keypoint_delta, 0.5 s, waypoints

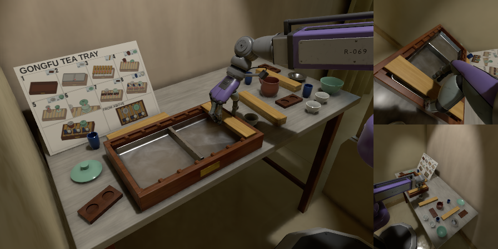R 118 500 749, 9 99 6, -83 11 -55, 54, tips 15 12 122, 24 81 123, 7 81 123, -9 31 77, -18 32 68. Base. Camera 575, -2 58 82, 100 3 0

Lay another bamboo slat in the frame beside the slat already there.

R544463540492504493497499500t500502500m500500500r500500501l500501502
